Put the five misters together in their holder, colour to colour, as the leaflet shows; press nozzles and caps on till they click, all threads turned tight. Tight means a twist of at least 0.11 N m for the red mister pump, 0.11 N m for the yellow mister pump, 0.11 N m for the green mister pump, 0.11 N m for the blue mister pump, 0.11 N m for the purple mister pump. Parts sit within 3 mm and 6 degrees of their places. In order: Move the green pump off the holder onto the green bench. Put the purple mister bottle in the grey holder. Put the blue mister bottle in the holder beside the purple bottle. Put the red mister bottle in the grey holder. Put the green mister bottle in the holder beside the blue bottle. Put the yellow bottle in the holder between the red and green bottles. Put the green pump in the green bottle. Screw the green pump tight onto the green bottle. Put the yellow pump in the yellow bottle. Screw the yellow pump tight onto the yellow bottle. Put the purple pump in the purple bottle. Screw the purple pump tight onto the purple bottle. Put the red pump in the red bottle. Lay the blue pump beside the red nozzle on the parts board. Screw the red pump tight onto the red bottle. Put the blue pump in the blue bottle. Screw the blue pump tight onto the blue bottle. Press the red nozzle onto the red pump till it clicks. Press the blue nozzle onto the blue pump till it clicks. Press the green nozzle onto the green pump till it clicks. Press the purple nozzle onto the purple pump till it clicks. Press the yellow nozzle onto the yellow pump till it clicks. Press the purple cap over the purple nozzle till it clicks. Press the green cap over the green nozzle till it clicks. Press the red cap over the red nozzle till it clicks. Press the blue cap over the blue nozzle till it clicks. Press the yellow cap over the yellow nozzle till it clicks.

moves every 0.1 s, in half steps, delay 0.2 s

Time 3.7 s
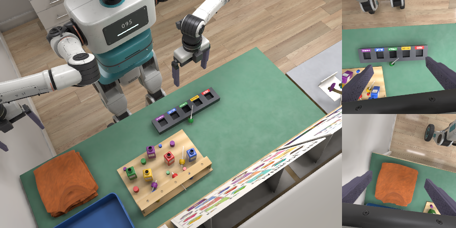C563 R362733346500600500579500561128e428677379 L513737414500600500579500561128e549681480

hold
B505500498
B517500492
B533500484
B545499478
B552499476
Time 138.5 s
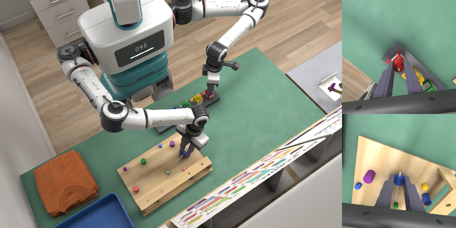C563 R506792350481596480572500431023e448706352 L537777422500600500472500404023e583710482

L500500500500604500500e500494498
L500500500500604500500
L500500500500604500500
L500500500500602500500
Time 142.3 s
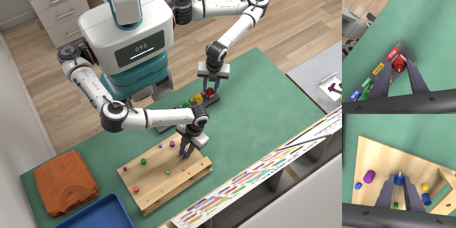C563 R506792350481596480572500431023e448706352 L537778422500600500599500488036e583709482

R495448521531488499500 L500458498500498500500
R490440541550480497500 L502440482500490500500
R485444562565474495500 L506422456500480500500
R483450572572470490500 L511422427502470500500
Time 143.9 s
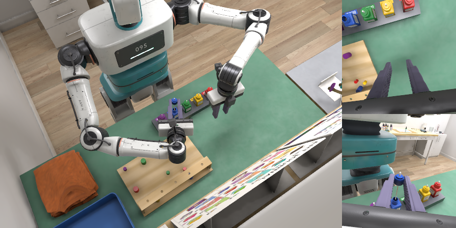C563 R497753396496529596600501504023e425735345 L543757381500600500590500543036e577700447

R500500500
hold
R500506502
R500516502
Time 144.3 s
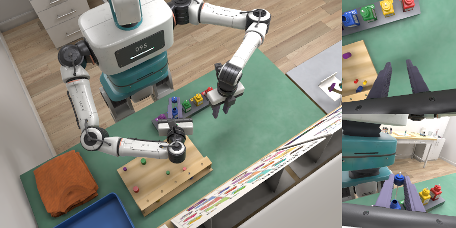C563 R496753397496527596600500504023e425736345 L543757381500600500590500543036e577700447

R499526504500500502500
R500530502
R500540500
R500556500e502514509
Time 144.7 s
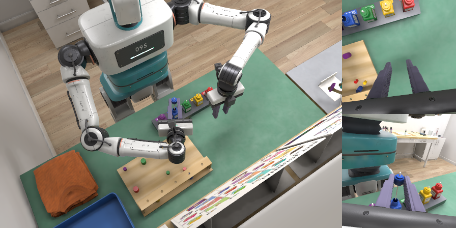C563 R496757397496527596600501504023e425738346 L543757381500600500590500543036e577700447

R500558500
R500546500
R500528500498500500500
R500512500
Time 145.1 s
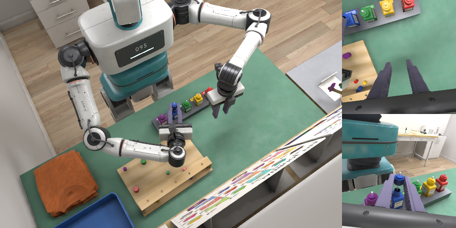C563 R496769397496527596600501504023e426742348 L543757381500600500590500543036e577700447

hold
hold
R500502500
R500506500
R500508500
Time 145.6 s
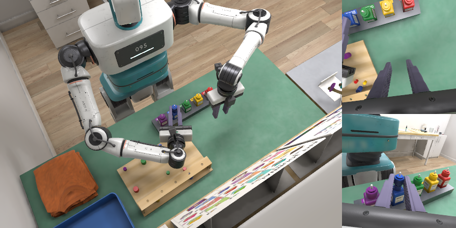C563 R496771397496528596600501504023e426742349 L543757381500600500590500543036e577700447

R500508500
R500512500500500498500
R500514500
R500508500500500500500
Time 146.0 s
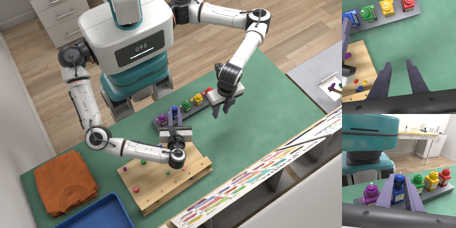C563 R496773397496528596600500504023e427743349 L543757381500600500590500543036e577700447

hold
hold
R500500500500500500519
hold
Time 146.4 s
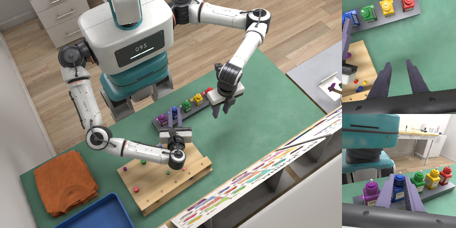C563 R496775397496528596600500504023e427744350 L543757381500600500590500543036e577700447

hold
hold
hold
hold
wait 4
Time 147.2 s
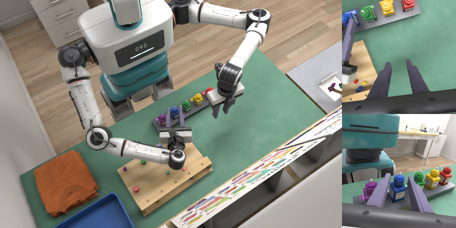C563 R496775397496527596600500504042e427744350 L543757381500600500590500543036e577700447

R499496494
R499486485499500498500
R500480482486494482500
R500480482465482457500
R501480488448470441500 L497500495498492501487
R499480494439460434500 L491502488494478507500
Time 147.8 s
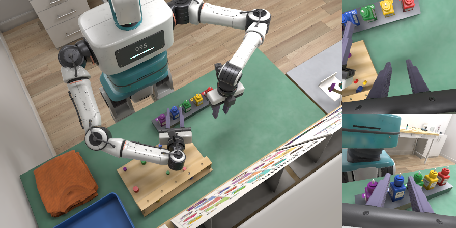C563 R496772394496536593599490508042e425739347 L543757381500600500590500543036e577700447

R500484500437450436500 L476514470488454516500
R501488506436440442500e511438486 L459534447481428526500
R500494510436434450500e526436494 L450548433481410537500
R499502514436428458500 L447550430483404545500
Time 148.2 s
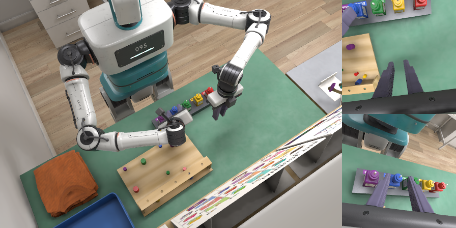C563 R496768393497576565575459552042e425726342 L539759376492599492575511565023e577703448

R501508513439428469500 L447548430488404551500e505546514
R500514510443432480500 L448548432495406558500e503548513
R501518506455448489500 L450548431499410564500
R500518502472468496500 L449548430502414568500
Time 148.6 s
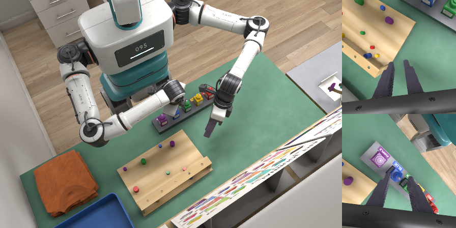C563 R496769396499598519522481596042e436714345 L527770360472591470505533594023e578713449

R500512500486482499500 L447544430504422569500
R500506500 L448542434507434565500
L457534447505454548500
L473520465501478523500
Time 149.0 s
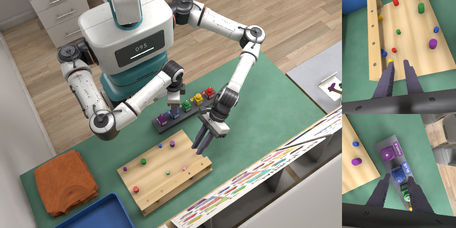C563 R496772397500600499499501600042e440711347 L515781345455574450436513576023e575728448

L486508482
L495504495500500502500
L498502500
hold
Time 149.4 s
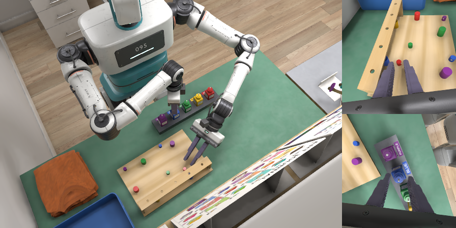C563 R496772397500600500499500600042e440711347 L510785339451567444424500566023e573732445

hold
R499518498500500500492
R499532498500500500460
R500522500500500500460
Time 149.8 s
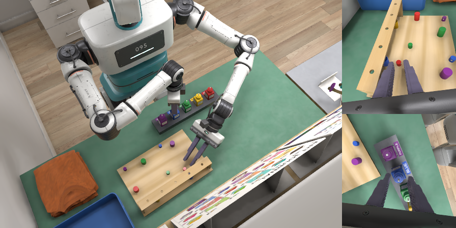C563 R496772397500600500500500600042e440712347 L510785339451567444425500566023e573732445

R500508500500500500460
R500500500500500500468
R500500500
hold
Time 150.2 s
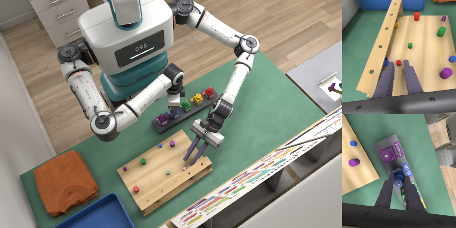C563 R496776396500600500500500600023e440714347 L510785339451567444425500566023e573732445

R500500500500508500500
R500500500500544500500 L496506493
R500500500500582500500 L491512488500500498500
R500500500500598500500 L484522480
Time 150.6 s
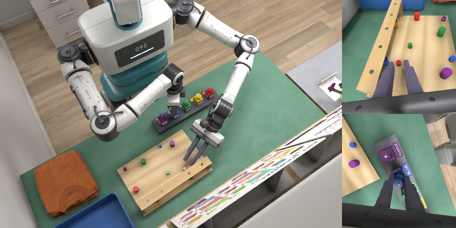C563 R496776396500600500514500599023e440714347 L510785338451567444425500566023e572732445

R500500500500602500500 L482528473499500498500
R500500500500604500500 L483526477
R500500498500604500500 L489516485
R500500498500602500500 L493508494
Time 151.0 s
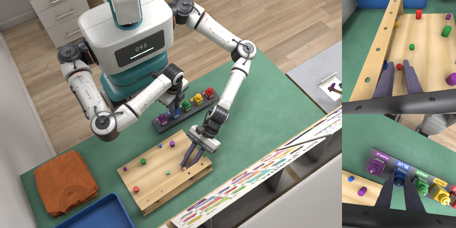C563 R496777396500600500580500560023e440715347 L506791333452567444425501566023e568735439

R500502498500602500500 L499504498500500500500
R500502500500602500500
R500500500498602501500
R500500500498602501500
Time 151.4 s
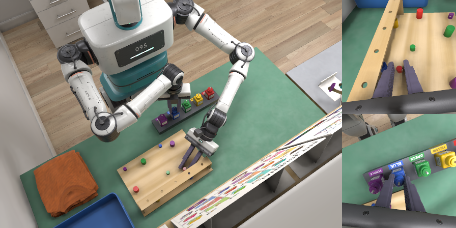C563 R496777396500600501599500486023e440716347 L505792332452567444425501566023e567735438

R500502498500604500500
R499502498500604500500
R498500500500602500500
R498500500500602502500
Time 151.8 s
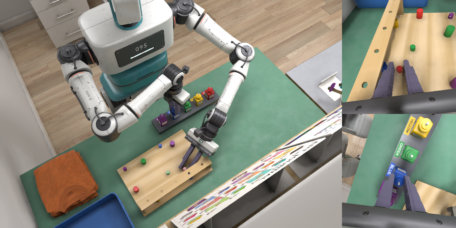C563 R496777396500600500559500419023e440717347 L505792333452567444425501566023e567735438

R500500500500602502500
R500502500498602501500
R498502500498602500500e500516502
R498500500500602500500
